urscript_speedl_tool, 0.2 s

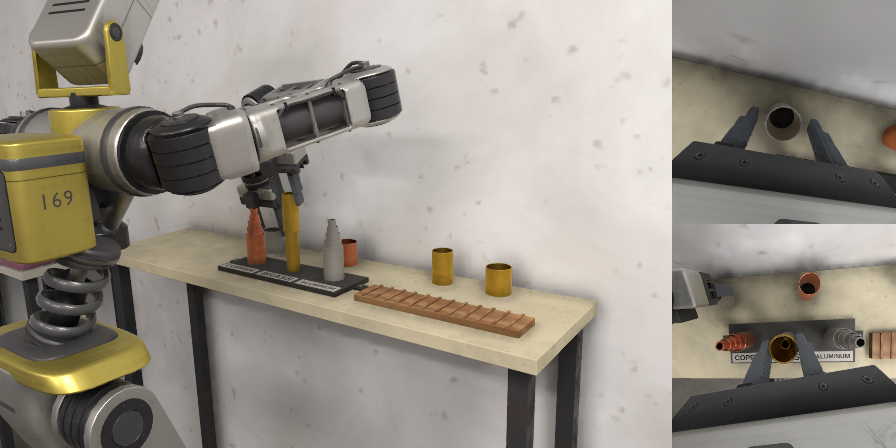R -104 228 1249, 18 93 33, 88 0 -48, 34. L -167 338 1445, 19 96 23, 78 0 -62, 69. Base. Camera 393, -1 22 97, 100 4 0

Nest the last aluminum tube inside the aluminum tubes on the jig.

speedl(in_tool([-0.031, 0.001, 0.081, 0.00, 0.00, 0.00]), a=5) # right
rq_move(200) # right
speedl(in_tool([-0.005, 0.000, 0.013, 0.00, 0.00, 0.00]), a=5) # left
rq_move(188) # left
set_base([0.000, 0.000, 0.00])
